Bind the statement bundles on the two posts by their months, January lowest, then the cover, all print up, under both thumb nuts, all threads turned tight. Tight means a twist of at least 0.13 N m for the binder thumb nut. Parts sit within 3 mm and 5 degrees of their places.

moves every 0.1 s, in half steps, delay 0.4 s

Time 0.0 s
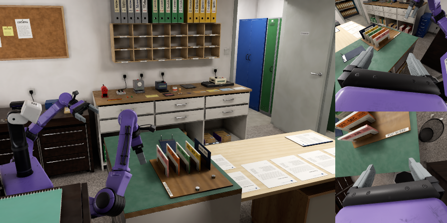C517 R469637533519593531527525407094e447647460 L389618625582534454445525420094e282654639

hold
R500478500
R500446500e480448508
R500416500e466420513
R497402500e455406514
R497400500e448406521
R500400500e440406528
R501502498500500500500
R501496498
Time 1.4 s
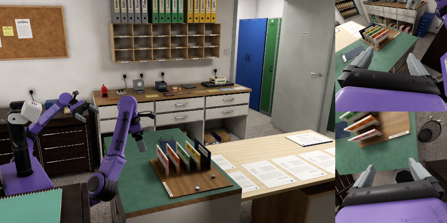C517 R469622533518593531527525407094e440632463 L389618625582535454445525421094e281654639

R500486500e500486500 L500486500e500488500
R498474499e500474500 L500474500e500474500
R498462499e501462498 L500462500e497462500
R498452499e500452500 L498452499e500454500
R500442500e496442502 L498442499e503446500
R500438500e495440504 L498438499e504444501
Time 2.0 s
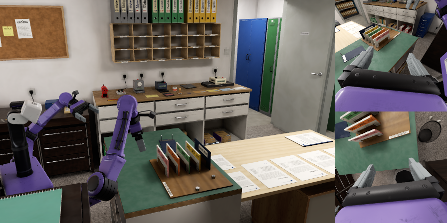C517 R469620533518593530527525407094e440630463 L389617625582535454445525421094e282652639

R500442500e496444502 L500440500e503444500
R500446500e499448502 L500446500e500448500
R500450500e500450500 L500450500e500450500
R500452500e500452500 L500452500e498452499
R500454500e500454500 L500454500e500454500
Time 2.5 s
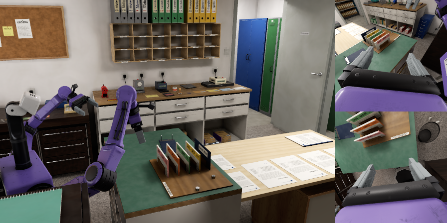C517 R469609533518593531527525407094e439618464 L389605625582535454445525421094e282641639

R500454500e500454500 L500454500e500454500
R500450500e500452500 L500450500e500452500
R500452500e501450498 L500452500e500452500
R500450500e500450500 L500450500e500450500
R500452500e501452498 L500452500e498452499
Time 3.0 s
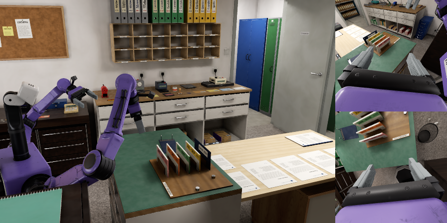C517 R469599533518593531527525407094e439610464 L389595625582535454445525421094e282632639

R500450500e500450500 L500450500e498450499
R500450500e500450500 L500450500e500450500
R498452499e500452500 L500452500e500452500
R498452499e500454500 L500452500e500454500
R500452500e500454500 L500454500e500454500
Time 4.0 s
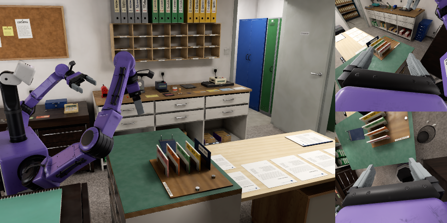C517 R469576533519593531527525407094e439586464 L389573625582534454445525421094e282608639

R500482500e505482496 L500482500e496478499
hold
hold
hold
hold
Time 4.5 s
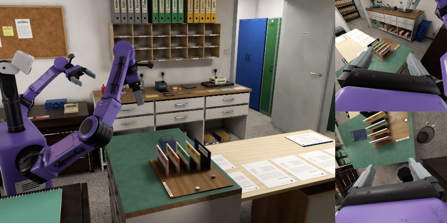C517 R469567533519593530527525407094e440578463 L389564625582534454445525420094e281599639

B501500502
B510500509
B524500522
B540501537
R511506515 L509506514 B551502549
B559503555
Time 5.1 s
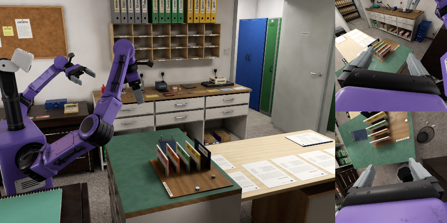C517 R469567534518593531527525407094e440577463 L389563625582534454445525420094e281599639

B559503554
B555503550
B544502540
L494496491 B530501527
B513500511
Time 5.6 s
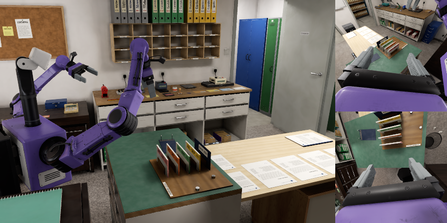C517 R482567570513593533541525412094e467577501 L389564649588535467458525413094e280599647

R498496486 L498496489 B503500498
B499500488
B500500481
B500500473
B500500465
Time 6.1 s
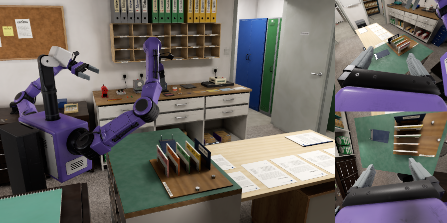C517 R488567598510594534550525417094e477577521 L387564666591535476467525409094e279599651

R503502502 L505502504 B500500458
B500500452
R499498492 L500496493 B500500445
L501498496 B500500438
R501500498 B500500432
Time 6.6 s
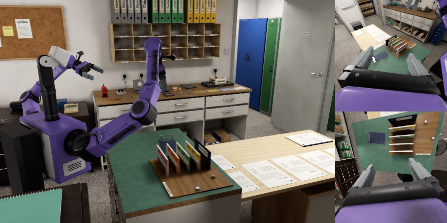C517 R492567585513594533542525413094e475577508 L398564662588534468459525412094e291599658

B500500427
L501500498 B500500423
B500500419
B500500416
B500500413
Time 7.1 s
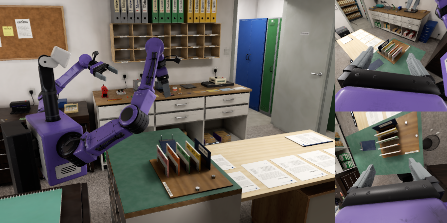C517 R498567554520593530523525406094e465577482 L423563650580534451441525423094e319599670

B500500411
B500500410
B500500410
B500500411
B500500412
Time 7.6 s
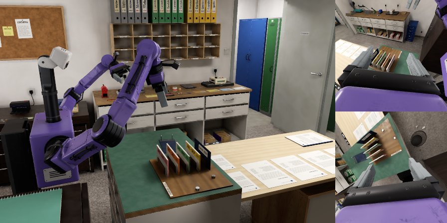C517 R497567517527593524498525403094e448577459 L449563629564535432423525441094e350599675

B500500413
B500500416
B500500419
B500500423
B500500428
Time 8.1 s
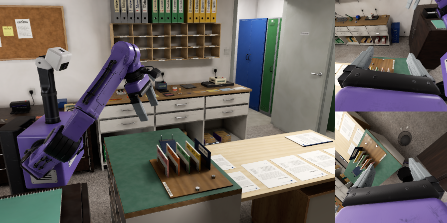C517 R481567470533593513465525410094e412577431 L474563592537535414408525470094e400599668

B500500434
B500500439
B500500445
B500500452
L500500503 B500500460
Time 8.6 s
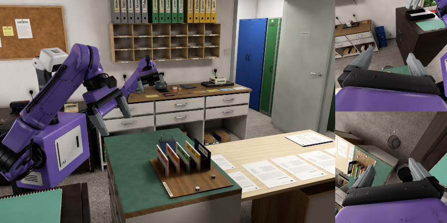C517 R459567442535593504444525421094e386577421 L483563561514535407403525494094e427599655

R500500503 B500500467
B500500474
L500500503 B500500482
R503498502 L499500504 B500500490
hold
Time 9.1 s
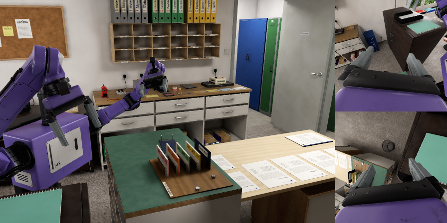C517 R439567424536593498430525433094e364577418 L485563537497535406404525512094e447599640

hold
hold
hold
hold
R499480519497500493500 L503526544509496501460
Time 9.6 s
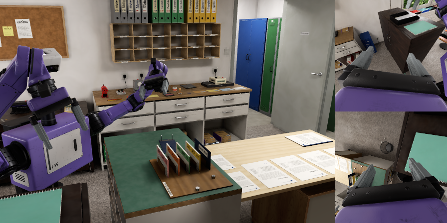C517 R433567420535593496426525437094e357577418 L484563531492535407405525518094e453599635

R501458540494500488500e494476515 L507554589518492503460
R502440558490500483500e491464523 L511576627524490505460
R502436566490500483500e490460527 L509578637525490506478
R501438563490500483500e496466526 L510578636528490506500
R503440554491500481500 L510580629530490507500
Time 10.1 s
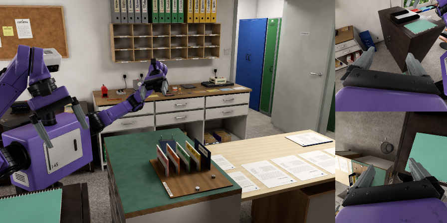C517 R433565421537593495427526437094e357577418 L485566534493537407405525517073e452600635

R502440551491500481500 L510580626530490507500
R503440554491500481500 L510580629530490507500
R502440558490500483500 L510578633528490506500
R503438561490500483500 L510578636528490506500
R502438558490500483500 L508578635530490507500
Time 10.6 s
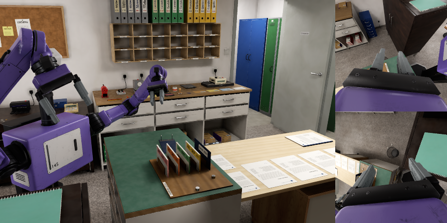C517 R434550436550586487431531435094e356568425 L488585566499556417402517513036e440612648

R502438556491500481500 L508578632530490507500
R500440554491500481500 L509578630530490507500
R502440556491500481500 L510578633529490504500e455502517
R500438557490498483500 L510578633531490505500
R502442556490500483500 L510578636530490507500
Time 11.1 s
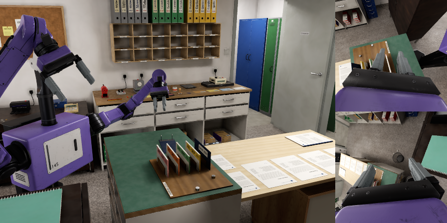C517 R435538447559578482434534433094e358563431 L490600592502570428401512509036e432619652

R499460539494500488500 L508578635528490506500
R500480517 L508578635528490506500
L508576635529490504500
R501500496 L510574633531490505500
L508576635531490505500
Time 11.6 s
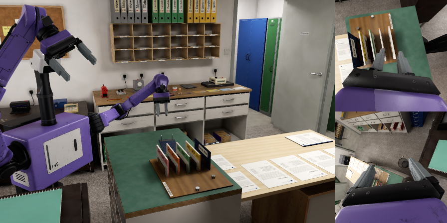C517 R435524461570568476439538430094e360555441 L493619624504584446400506502036e421620656

L508578635530490507500
L509578637528488506500
L509576637528488506500
L510574636529490504500
L508574635529490504500
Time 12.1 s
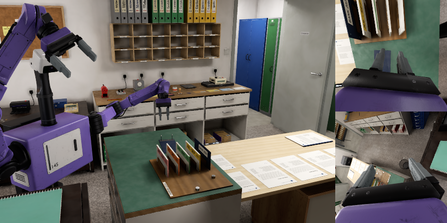C517 R435524461570567476440538430094e360555442 L495636653504594465400502496036e417616657

L508574635529490504500
L508576632529490504500
L507578616526492504500
L506574591522492504500
L504550555
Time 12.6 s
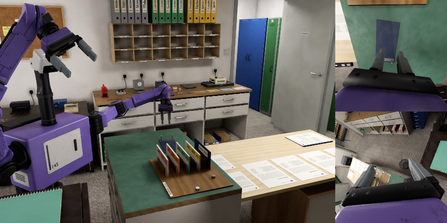C517 R435524461570567476440538430094e360555442 L497651680502598482401500488036e420616656

L503524527
L501504508504500498500
hold
hold
L498530499
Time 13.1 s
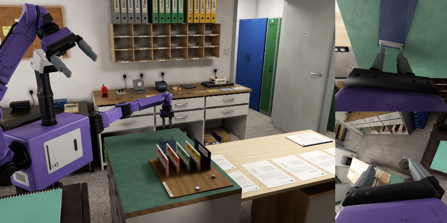C517 R435524461570567476440538430094e360555442 L499666700500600497402499483036e431617652

L497558498
L494572498
L496566499
L498558499
L501552498
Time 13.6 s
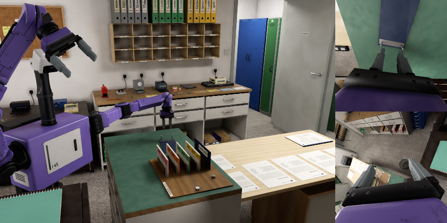C517 R435524461570567476440538430094e360555442 L498669701500600499401500483036e430617652

L501536498
L500522500500500500526
L500512500
L499508502
hold
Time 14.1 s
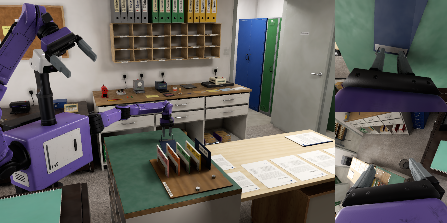C517 R435524461570567476440538430094e360555442 L498683700500600498401500483036e430620653

hold
hold
hold
L497508493500486500500
L499508484500474500500
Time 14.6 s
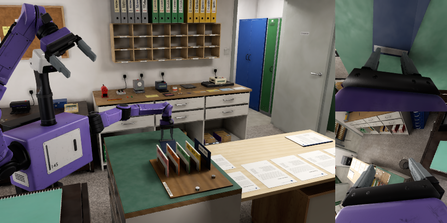C517 R435524460570567476440538430094e360555442 L498684700500600498401500483057e431621652

L500508480500464500500
L501508478500462500500
L502508477500460500500
L503508475500456500500
L504508471500450500500
L505508466500444500500
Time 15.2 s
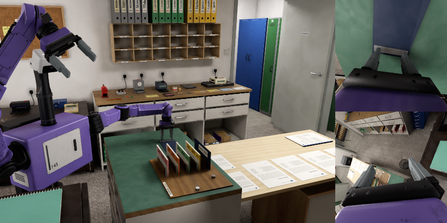C517 R434524460570567476440538430094e360555442 L498684697501600499406500466057e427621653

L504508464498440499500
L504508464498440499500
L503508465498440499500
L503508465498440499500
L503508465498438499500
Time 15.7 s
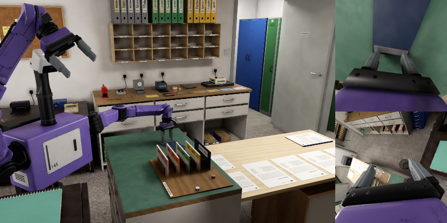C517 R435524461570567476440538430094e360555442 L498684692501600500422500437057e424622655

L503508465498438499500
L503508465498438499500
L503508465500438500500e484506501
L504508464500440500500
L501508464500440500500
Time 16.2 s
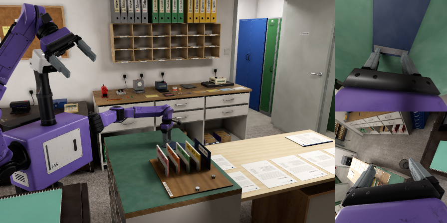C517 R435524461570567476440538430094e360555442 L499684683501600500462500408057e420625656

L503508465500440500500
L503508465500438500500
L503508465500438500500
L503508465500438500500
L503508465500440500500
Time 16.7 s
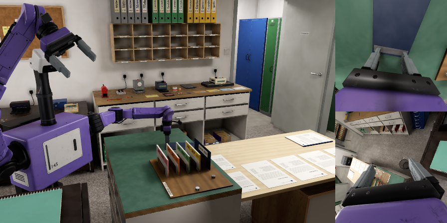C517 R435524460570567476440538430094e360555442 L499684675501600500506500400057e417626656

L504508464500440500500
L504508464500440500500
L503508465500440500500
L504508468500444500500
L503508472500450500500
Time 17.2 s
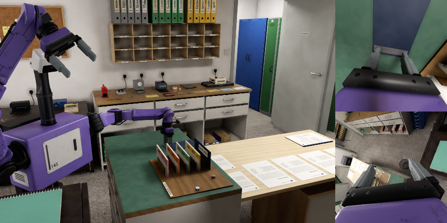C517 R434524461570567476440538430094e360555442 L500684668501600501546500411057e416628656

L503508475500456500500
L502508477500460500500
L502508477500462500500
L504508478500464500500
L501508486500474500500
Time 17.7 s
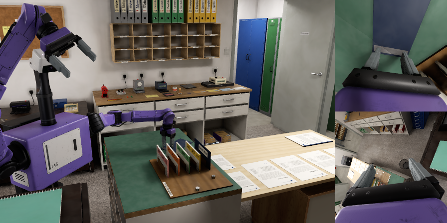C517 R435524461570567476440538430094e360555442 L500684660501600501580500440057e416631655

L500508493
hold
hold
L502508501500500500490
L502508501500500500490
